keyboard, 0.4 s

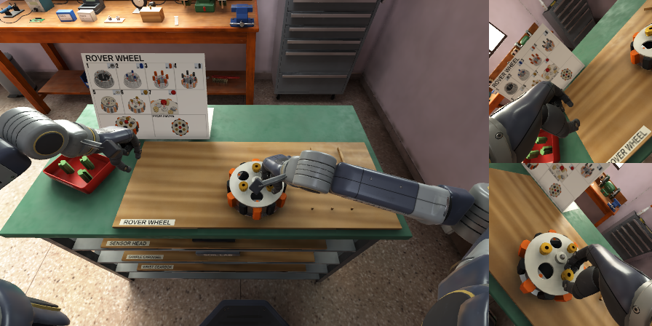R 76 542 342, 0 100 0, -33 0 95, 18, tips 14 30 124, 24 63 125, 6 63 125, -10 41 57, -21 41 51. L -296 464 366, 0 100 0, -26 0 -96, 17, tips 15 -25 124, 15 -69 126, 6 -43 74, -10 -40 66, -21 -39 59. Base. Head 0 52. Camera 637, 0 79 61, 100 0 0

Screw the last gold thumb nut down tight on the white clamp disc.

R> a1 r1 e22 x17 thumb 2 7 -3 index 0 -2 -1 middle -1 -4 -2 ring 0 1 -1 little 0 1 0
